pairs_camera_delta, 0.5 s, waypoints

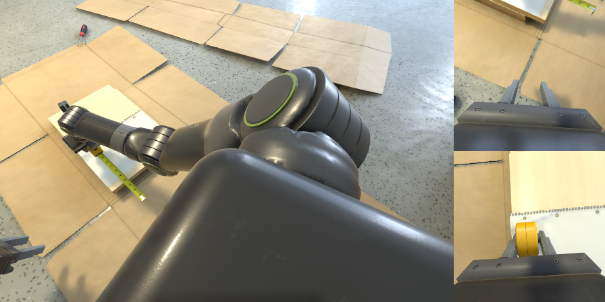R -460 -22 822, -32 27 91, 67 -62 42, 39. L -503 241 618, 17 18 97, 92 33 -22, 46. Camera 799, 0 -55 -83

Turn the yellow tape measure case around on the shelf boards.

R: position x=+31 y=+6 z=-5 rotation rx=+0.1 ry=+19.1 rz=+28.3 grip=-10 | L: position x=+0 y=+0 z=+0
